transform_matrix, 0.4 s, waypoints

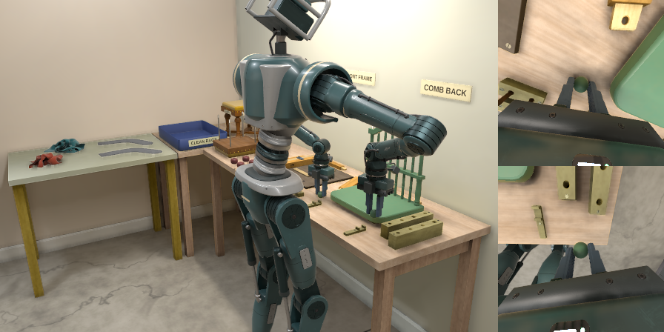R 234 -256 133, -1 -2 -100, 24 -97 2, 26. L 351 201 22, 0 -1 -100, 25 -97 1, 26. Base. Camera -763 -1311 765, 43 85 -31, 89 -46 -3
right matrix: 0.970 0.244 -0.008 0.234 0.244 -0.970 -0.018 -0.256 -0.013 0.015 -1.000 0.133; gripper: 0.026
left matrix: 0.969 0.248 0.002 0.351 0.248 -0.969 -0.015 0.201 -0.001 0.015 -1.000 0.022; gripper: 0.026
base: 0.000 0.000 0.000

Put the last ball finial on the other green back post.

right matrix: 0.950 0.311 -0.007 0.241 0.311 -0.950 -0.019 -0.254 -0.013 0.015 -1.000 0.142; gripper: 0.001
left matrix: 0.969 0.248 0.004 0.351 0.248 -0.969 -0.015 0.201 0.000 0.015 -1.000 0.034; gripper: 0.001
